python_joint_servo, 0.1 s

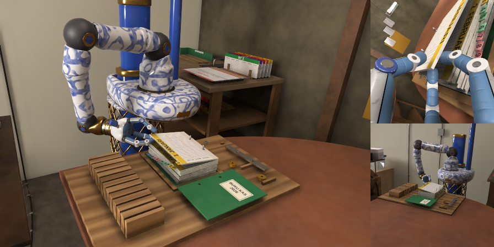R joints 69 74 -11 118 61 92 -24, 280 -122 100, 70 71 -3, 7 -12 -99, 21, tips 0 -18 147, 17 10 147, -15 9 146. Torso joints 550. Base. Camera 1071 -517 524, -77 51 -39, 53 84 6
arm.servo_j([1.204, 1.298, -0.199, 2.067, 1.072, 1.604, -0.420])
arm.gripper.move(0.021)
arm.move_thumb(0.000, -0.018, 0.147)
arm.move_index(0.017, 0.010, 0.147)
arm.move_middle(-0.015, 0.009, 0.146)
torso.move(0.550)
base.move(0.000, 0.000, 0.000)

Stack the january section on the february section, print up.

arm.servo_j([1.218, 1.297, -0.214, 2.054, 1.052, 1.619, -0.416])
arm.gripper.move(0.022)
arm.move_thumb(0.000, -0.019, 0.146)
arm.move_index(0.019, 0.009, 0.147)
